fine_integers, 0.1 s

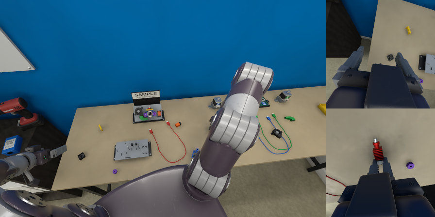R 278 -462 26, 0 0 -100, -37 -93 0, 17. L 429 359 134, 59 -19 -78, -25 -97 4, 94. Base. Camera 11 -28 773, 57 -22 -79, -37 -93 0
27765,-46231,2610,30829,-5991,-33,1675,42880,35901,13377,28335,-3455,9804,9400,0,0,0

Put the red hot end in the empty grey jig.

29798,-44086,4857,30862,-5855,-45,0,42869,35909,13379,28334,-3455,9803,9400,-14,-18,0
